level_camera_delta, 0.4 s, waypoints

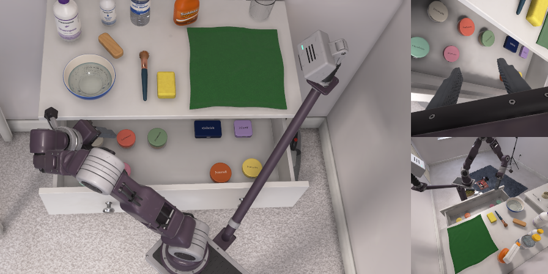R -135 1297 611, 43 82 38, 61 -57 55, 61. Camera 2328, 10 89 44, 99 -11 0

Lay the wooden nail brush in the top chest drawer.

R484453640501500534501
